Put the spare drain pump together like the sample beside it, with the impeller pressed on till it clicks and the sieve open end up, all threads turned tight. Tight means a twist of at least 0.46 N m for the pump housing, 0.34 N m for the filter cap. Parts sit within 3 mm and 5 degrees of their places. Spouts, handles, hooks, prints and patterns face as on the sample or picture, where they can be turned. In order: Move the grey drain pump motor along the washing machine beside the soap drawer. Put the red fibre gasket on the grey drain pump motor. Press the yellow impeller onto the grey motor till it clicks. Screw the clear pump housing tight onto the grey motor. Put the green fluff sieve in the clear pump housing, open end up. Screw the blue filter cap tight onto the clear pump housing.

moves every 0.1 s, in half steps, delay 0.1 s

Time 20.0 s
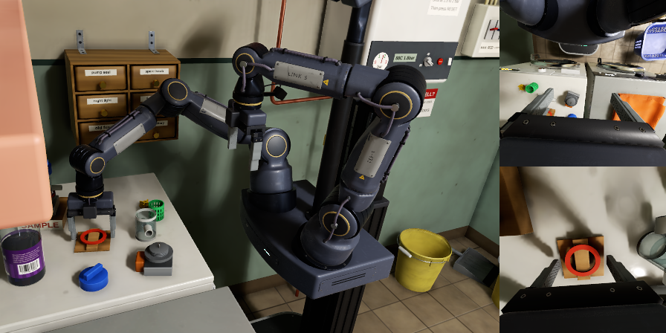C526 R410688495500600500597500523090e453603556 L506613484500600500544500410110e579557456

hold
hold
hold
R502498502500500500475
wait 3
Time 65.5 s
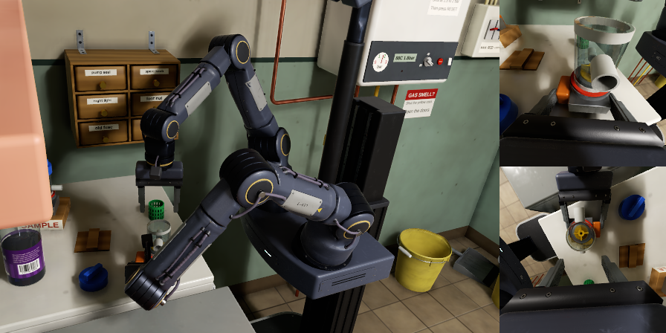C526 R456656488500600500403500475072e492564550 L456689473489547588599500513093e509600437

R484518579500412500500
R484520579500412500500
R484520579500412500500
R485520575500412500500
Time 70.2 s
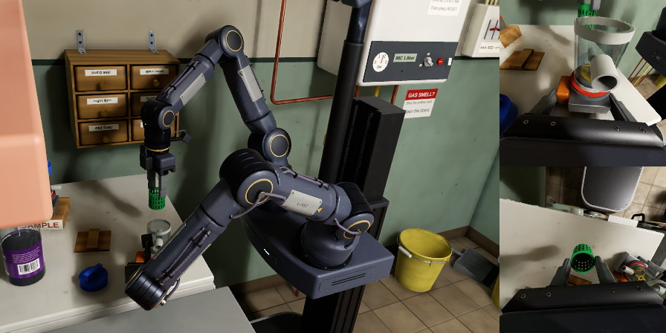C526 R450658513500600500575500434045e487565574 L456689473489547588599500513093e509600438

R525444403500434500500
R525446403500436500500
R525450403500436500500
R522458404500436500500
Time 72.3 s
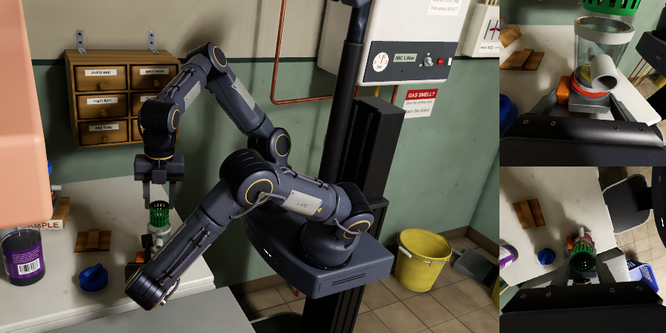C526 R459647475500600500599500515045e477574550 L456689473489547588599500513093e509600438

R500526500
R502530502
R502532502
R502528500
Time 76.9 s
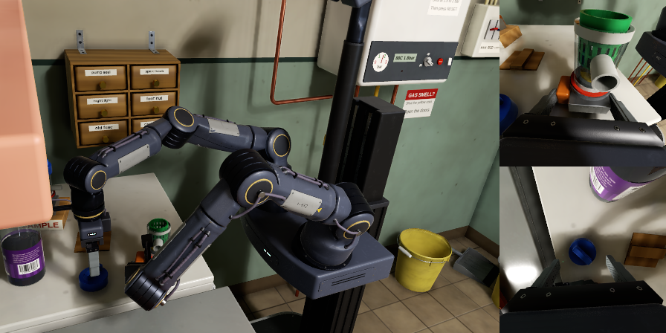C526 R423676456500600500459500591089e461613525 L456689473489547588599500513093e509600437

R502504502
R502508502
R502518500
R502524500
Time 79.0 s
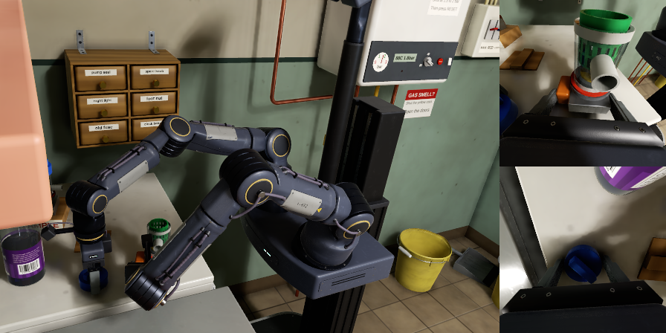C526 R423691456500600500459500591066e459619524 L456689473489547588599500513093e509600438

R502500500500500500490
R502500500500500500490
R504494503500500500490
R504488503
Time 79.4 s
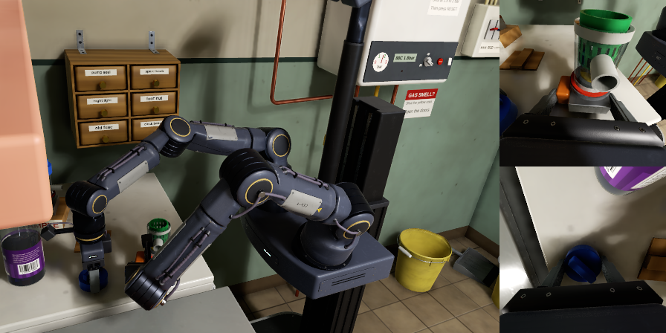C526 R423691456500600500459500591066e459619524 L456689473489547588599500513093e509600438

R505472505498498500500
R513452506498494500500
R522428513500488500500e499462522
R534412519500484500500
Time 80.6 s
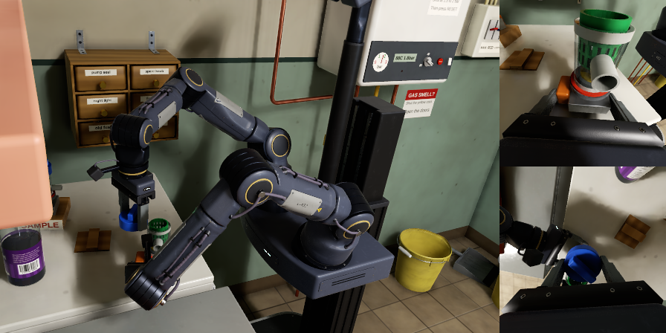C526 R447652469499600500426499567066e463590545 L456689473489547588599500513093e509600437

R554510528500474498500
R536512519500484498500
R517508509500492498500
hold
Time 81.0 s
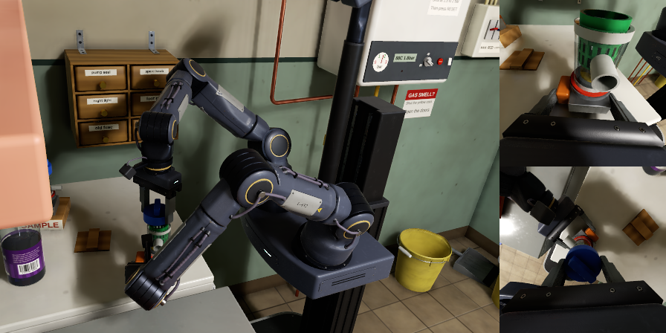C526 R458653475500600500414500551066e463587553 L456689473489547588599500513093e509600437

hold
hold
hold
hold
R502500502
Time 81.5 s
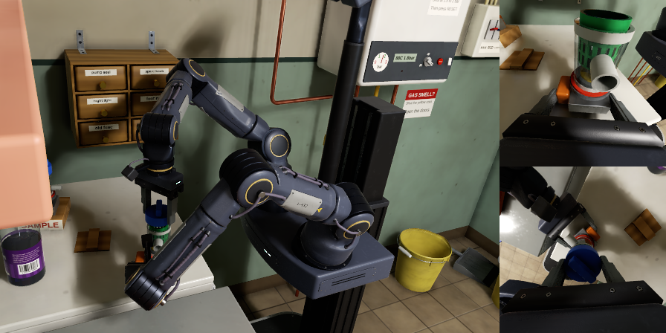C526 R458653475501600500413500550066e463587553 L456689473489547588599500513093e509600437

hold
R502502502
R500502500
R500508500
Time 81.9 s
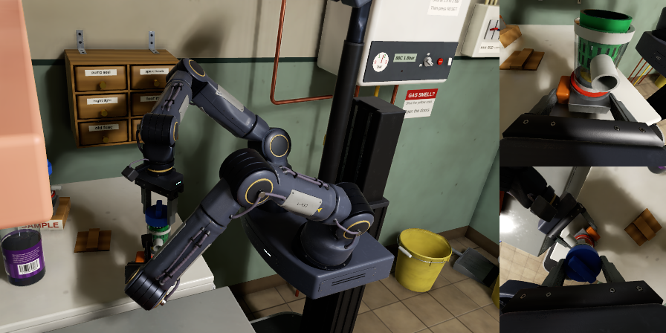C526 R459654475501600500413500550066e463587553 L456689473489547588599500513093e509600438

R502512500500498502500
R502516502
R502518502
R502516500
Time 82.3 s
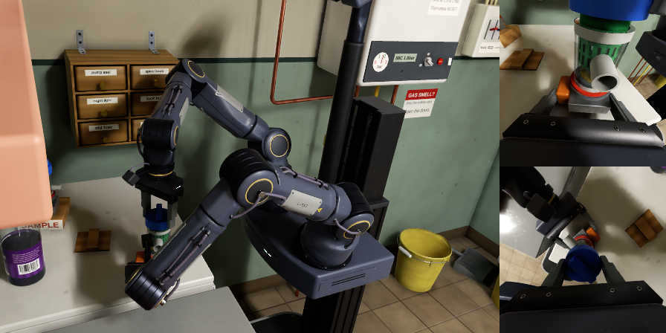C526 R458657475500600500413500549066e463588552 L456689473489547588599500513093e509600438

R502514500
R502508500
R502504502
hold
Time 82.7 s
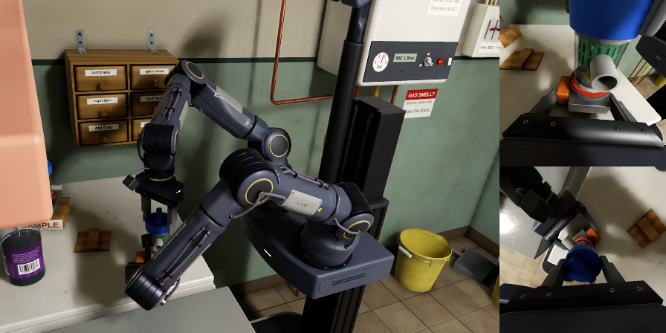C526 R458659475500600500413500549066e462589552 L456689473489547588599500513093e509600438

hold
R500502502500512500500
R500502502500526500500
R500502502500550500500
R502502502500570500500
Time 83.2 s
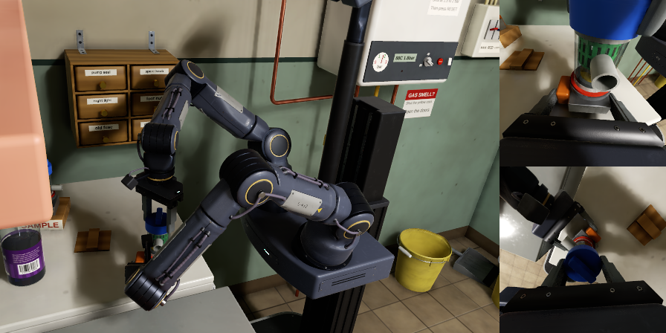C526 R458659475500600500417500556066e463588552 L456689473489547588599500513093e509600437

R502504502498592500500
R502504502500602500500
R502504500500610500500
R502504500500610500500
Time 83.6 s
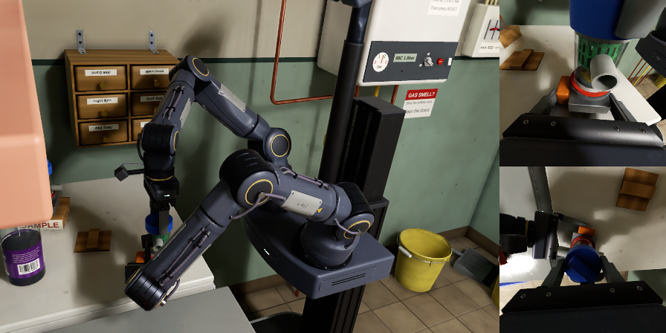C526 R458659475500600500463500593066e466584551 L456689473489546588599500513093e509600437

R502504502500610500500e515486492
R500504500498610500500
R500504500500610500500
R500504500500612500500
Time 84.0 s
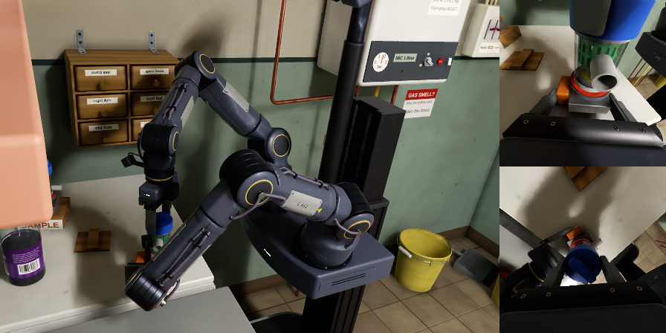C526 R458659475500600500539500592066e470580550 L456689473489546588599500512093e509600437

R500504500500610500500
R502504502500612500500
R502504502500612502500
R500504502500612500500
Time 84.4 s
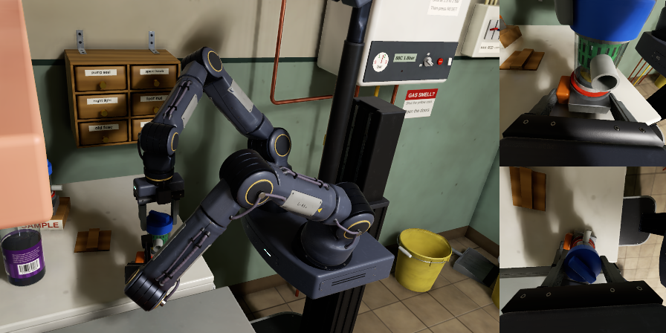C526 R459660475500600500596500528066e476575547 L456689473489547588599500513093e509600437

R500504500500608500500
R500504502502610500500
R500504502500610500500e518492487
R500504502500612500500
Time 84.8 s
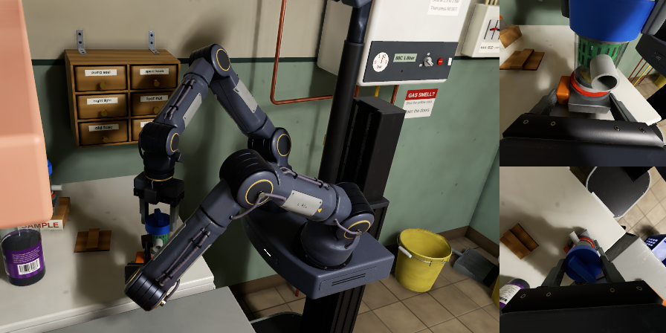C526 R459660475500600500593500462066e480573545 L456689473489547588599500513093e509600437

R500504502500612502500
R500504502500612500500
R500504502500610500500
R500504502502608500500
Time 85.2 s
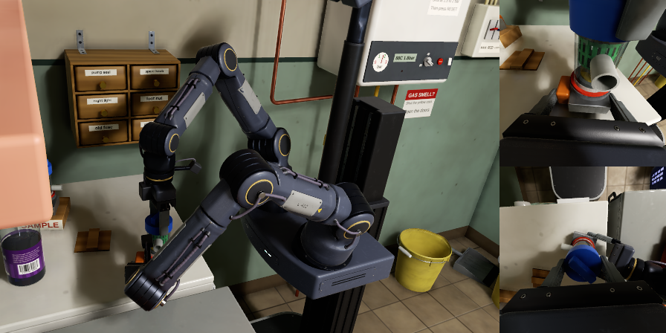C526 R459660475500600500538500408066e485571543 L456689473489547588599500513093e509600437

R500504502502612500500
R502504502500612500500
R502504502502612500500
R502504502502610500500
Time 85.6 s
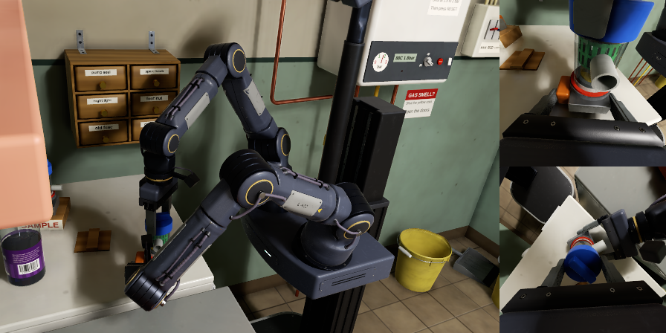C526 R458660475500600500454500411066e492568538 L456689473489547588599500513093e509600437

R502504502500610500500e517498480
R502504502500610500500
R502504502500610500500
R502504502500606500500
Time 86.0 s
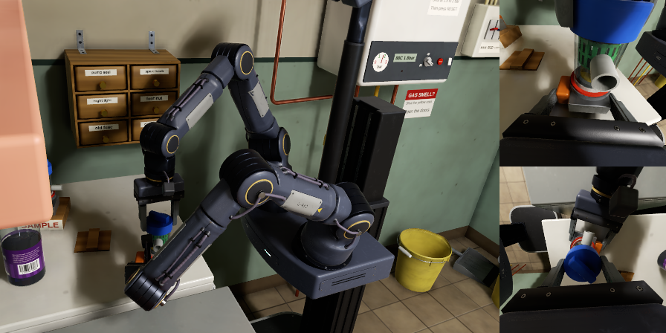C526 R458660475500600500405500470066e497567535 L456689473489547588599500513093e509600437

R502504502500598500500
R502504502500586498500
R502504502500562498500
R502504502500540500500e522504477
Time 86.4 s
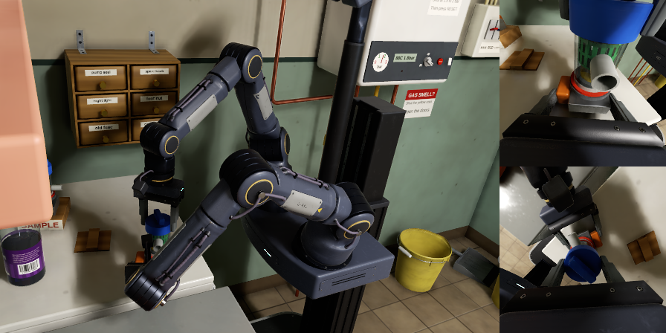C526 R458660475500600500404500529066e501567532 L456689473489547588599500513093e509600437

R502502502500520500500
hold
hold
R502502502500500500512
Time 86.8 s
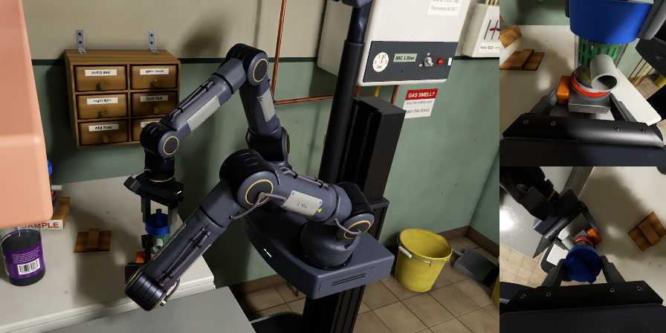C526 R458660475500600500411500546066e504567529 L456689473489547588599500513093e509600437

hold
Re506504489
hold
hold
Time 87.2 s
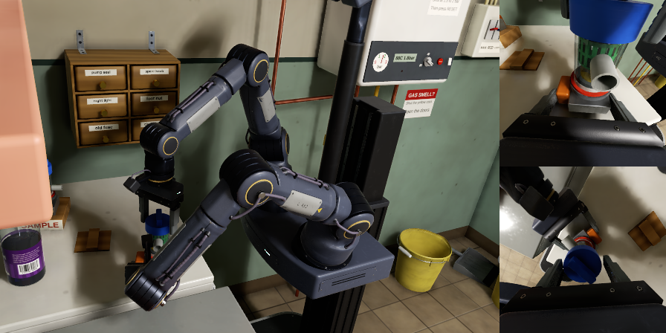C526 R458660475500600500411500546078e505567529 L456689473489547588599500513093e509600437

hold
hold
hold
R500500502500498500500e503504490
R502498502500490500500e503504492
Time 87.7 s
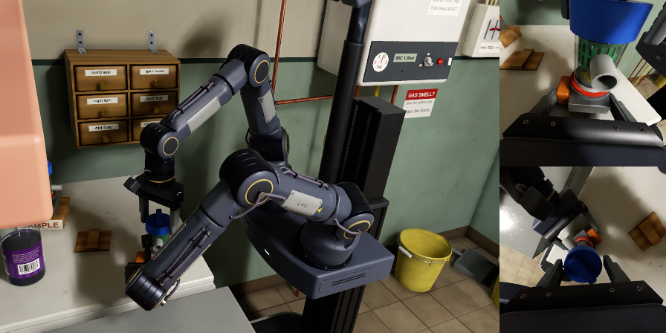C526 R458660475500600500411500546078e506568528 L456689473489547588599500513093e509600437

R502498502500478500500
R504496503500454500500
R501498504500432500500
R501498504500410500500
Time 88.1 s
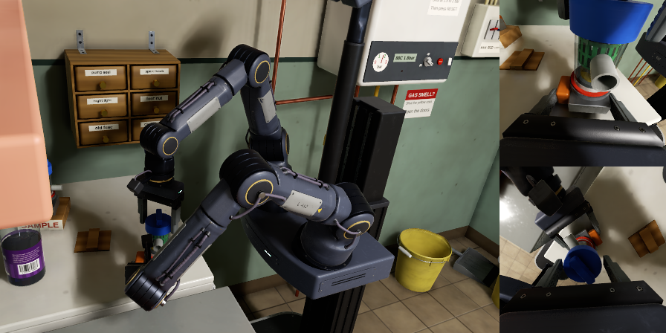C526 R459660475500600500403500524078e504567529 L456689473489547588599500513093e509600437

R500498502500394500500
R502498502500386500500
R502498502500388500500
R502498502500386500500
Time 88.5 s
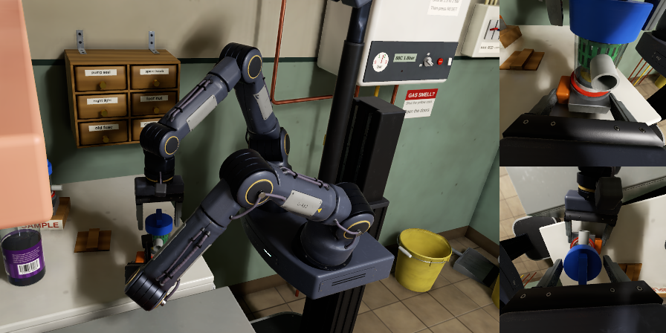C526 R459660475500600500408500461078e500567533 L456689473489547588599500513093e509600437

R502500502500388498500
R502500502500386498500
R500500502500384500500
R502498500500384500500
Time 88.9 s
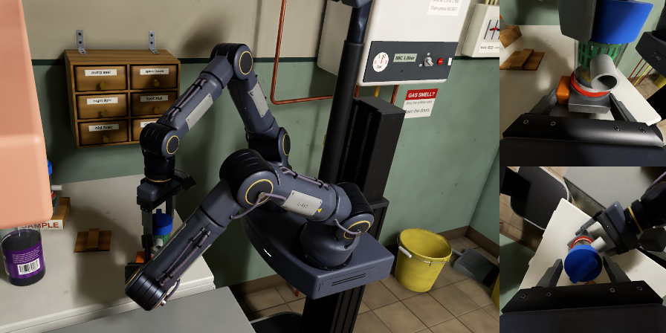C526 R459660475500600500475500403078e492568538 L456689473489547588599500513093e509600437

R502498500500386500500
R502498500498388500500
R502500502500386500500
R502500502500386500500
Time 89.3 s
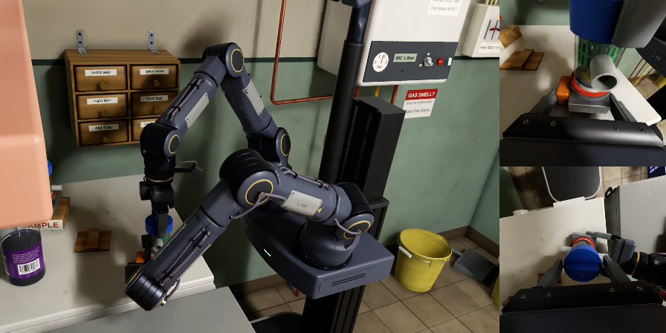C526 R459660475500600500554500416078e487570542 L456689473489547588599500513093e509600437

R502500502500386500500
R502498502500384500500
R502498502500386500500
R502498500500388500500
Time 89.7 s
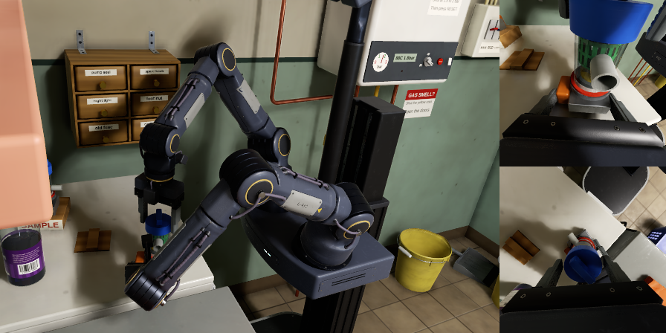C526 R459660475500600500596500472078e483572544 L456689473489547588599500513093e509600437

R502500502500388500500
R502500502500386500500
R500500502500388500500
R502498500500386500500
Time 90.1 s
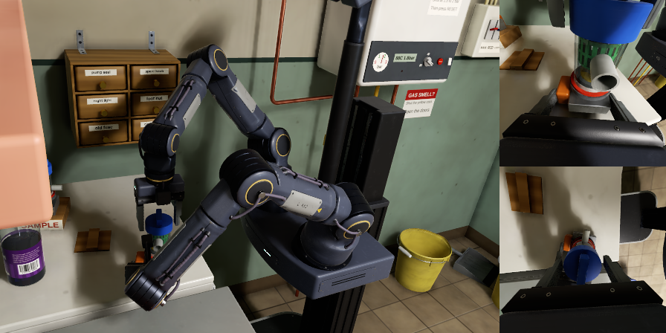C526 R459660475500600500581500559078e476575547 L456689473489547588599500513093e509600437

R502498500500384500500
R502498502500386500500
R502500502500386500500e468526511
R502500500500386500500
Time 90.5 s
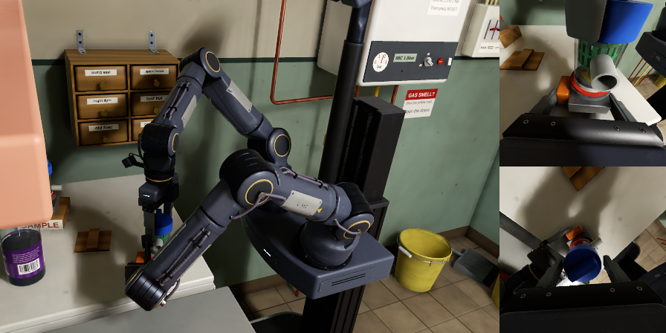C526 R459660475500600500513500599078e471579550 L456689473489547588599500513093e509600437

R502500502500384500500
R502498502500384500500
R502498502500386500500e470532510
R502498500498396500500
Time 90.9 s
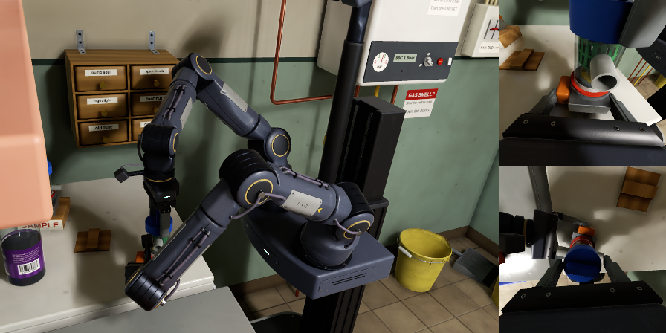C526 R459660475500600500436500577078e465585551 L456689473489547588599500513093e509600437

R502500500500412500500
R502500502500438500500
R502500500500462500500
R502498502500480500500
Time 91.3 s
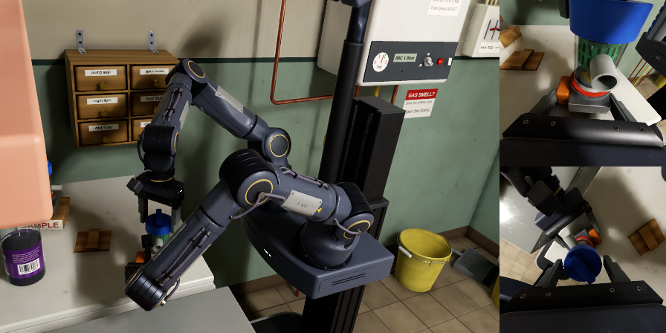C526 R459660475500600500406500534078e463588552 L456689473489547588599500513093e509600437

hold
hold
hold
R500500502500500500460
R500500502500500500460
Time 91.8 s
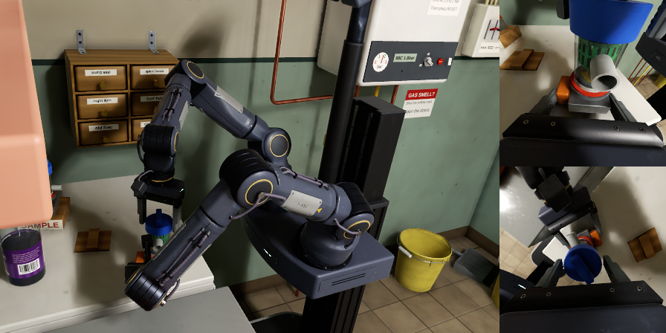C526 R459660475500600500403500526078e462588552 L456689473489547588599500513093e509600437

R502498500500500500460
R502498500
R502498502500500500460
R502498502500500500490
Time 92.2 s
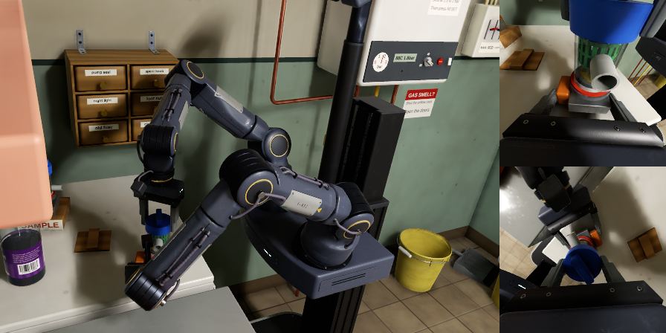C526 R459660475500600501403500526066e462588552 L456689473489547588599500513093e509600437

R502498502500506500490
R502498502500518500490
R502498502500538500500
R502498500500560500500
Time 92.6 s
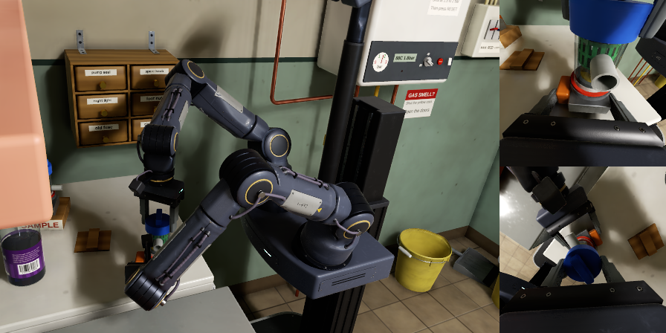C526 R459660475500600500408500538065e463587552 L456689473489547588599500513093e509600437

R502498500500582500500
R502498500500600500500
R502498502500608500500
R502498502500612500500e517484494
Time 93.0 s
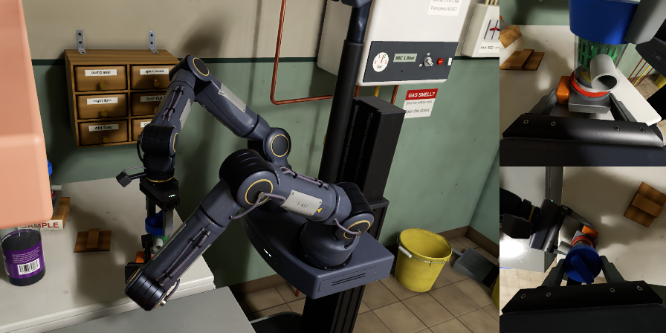C526 R459660475501600500443500582065e466584551 L456689473489547588599500513093e509600437

R502498502500612502500
R500498502500614500500
R500498502500614500500
R500500502502612502500
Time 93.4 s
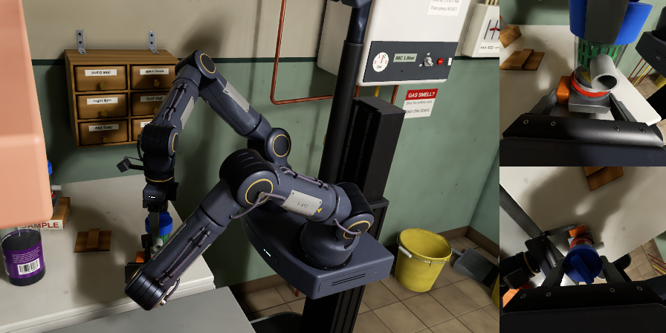C526 R459660475501600499529500596065e471579550 L456689473489547588599500513093e509600438

R502500502502610502500
R502498502502610500500
R501498504500610500500
R501498504502610500500
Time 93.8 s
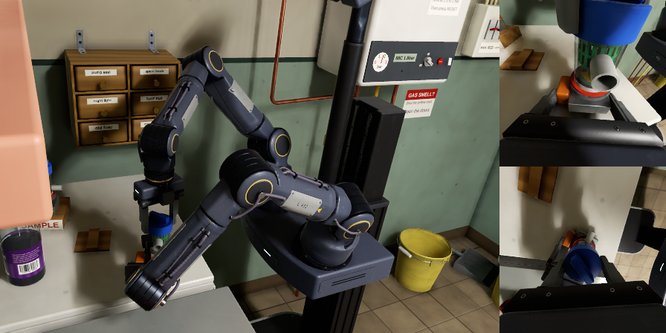C526 R459661475500600499583500555065e475576548 L456689473489547588599500513093e509600437

R502498502502612500500
R502500502502612500500
R502498502502612500500
R502498502502610500500e516492486
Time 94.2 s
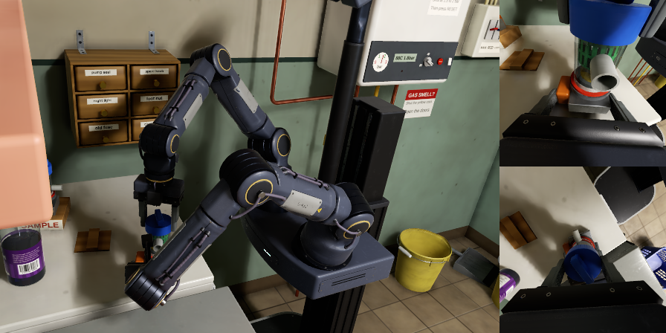C526 R458661475500600499595500469065e482572544 L456689473489547588599500513093e509600437

R502498502502610500500
R502498502500612500500
R502498502500612500500
R502500502500612500500
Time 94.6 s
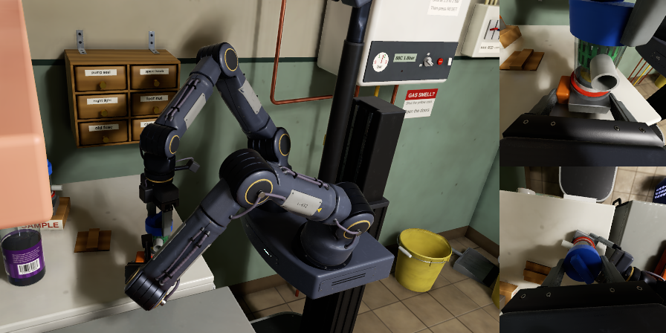C526 R458661475500600500553500415066e485571542 L456689473489547588599500513093e509600437

R502498502502610500500
R502500502500610500500
R502500502500612500500
R502500502500612500500
